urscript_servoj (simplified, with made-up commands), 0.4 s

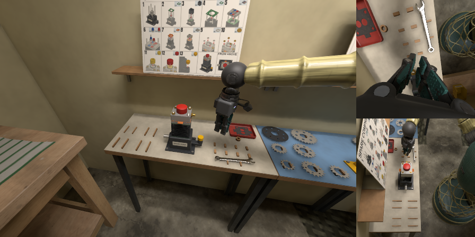R joints 136 47 57 120 -63 -78 12, 603 -180 136, 1 0 -100, -76 65 -1, 12. Torso joints 443. Camera 138 1 509, 82 2 -57, 2 -100 0
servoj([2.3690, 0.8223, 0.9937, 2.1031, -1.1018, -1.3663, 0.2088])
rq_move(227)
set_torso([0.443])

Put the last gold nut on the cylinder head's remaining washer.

servoj([2.4156, 0.7102, 1.0807, 2.0416, -0.9732, -1.4029, 0.2651])
rq_move(255)
